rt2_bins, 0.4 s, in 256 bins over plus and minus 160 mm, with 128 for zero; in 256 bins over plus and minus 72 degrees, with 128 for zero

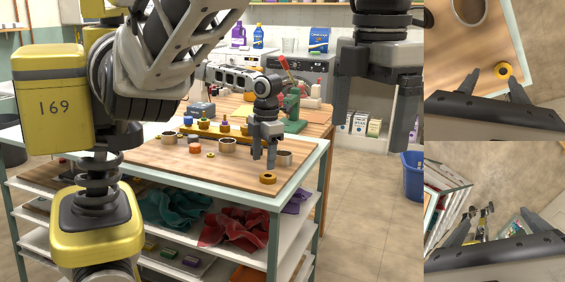R 342 -317 314, 0 0 -100, 0 -100 0, 110. L 429 157 67, -1 0 -100, 8 -100 0, 64. Base. Camera -26 -730 482, 31 89 -34, 95 -33 0

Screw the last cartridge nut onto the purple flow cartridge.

0 128 128 128 128 128 128 0 129 114 120 128 128 136 107 128 128 128
